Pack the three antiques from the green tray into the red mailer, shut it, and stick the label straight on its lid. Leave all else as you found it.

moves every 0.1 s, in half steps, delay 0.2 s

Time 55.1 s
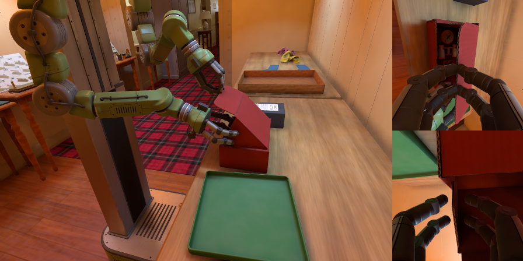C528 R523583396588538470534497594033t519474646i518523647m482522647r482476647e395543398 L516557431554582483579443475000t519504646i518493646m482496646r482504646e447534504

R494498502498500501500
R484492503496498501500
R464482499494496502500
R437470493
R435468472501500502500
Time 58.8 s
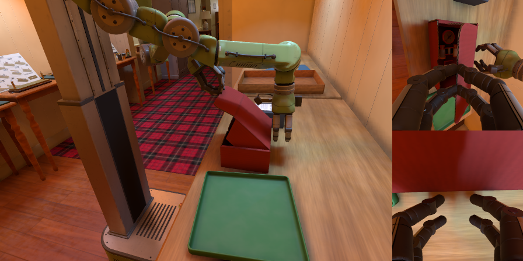C528 R567594409505600498532500595037t519474647i518526646m482526647r482474647e489511407 L517558431554583483579444475000t518504646i518493646m482496646r482504646e447534504

R496498501
R492500502501498502500
R490500503
R490500503500500500500 L498506501
L496524501
R496498499 L494544502500502500500
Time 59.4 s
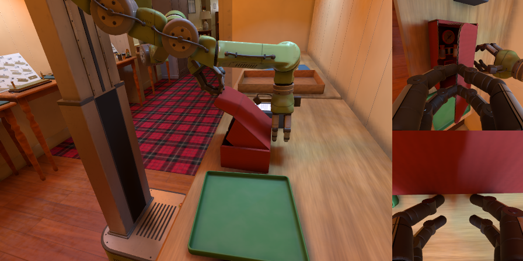C528 R566594410505600499531500595037t519474647i518526646m482526647r482474647e488512407 L517558431554583483579444475000t518505646i518493646m482496646r482503646e447534504

L497550503499502496500
L499548503499500490500
L500546500497500482500
Rt500501500 L502546499493500477500
L504544499492500475500i500508497
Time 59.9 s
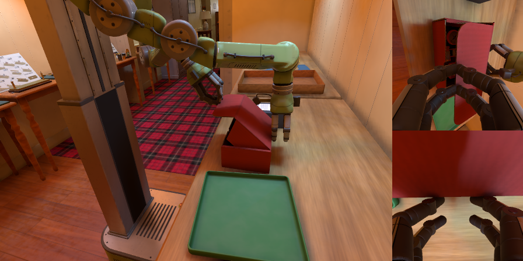C528 R566594409505600498532500595037t519474647i518526647m482526647r482474647e488512407 L516569431559579481575438475000t518503646i518494646m482494646r482503646e444537510

L506540498493500477500
L511538495492500480500
R494498502 L515538493495500483500i500510496m500511495r500492496
R494494502500500500500i500499500 L518536492495500485500t500493497i500511495m500512495r500490496
R494486502499500496500 L520532492495500485500t500495498i500508497m500509496r500493497
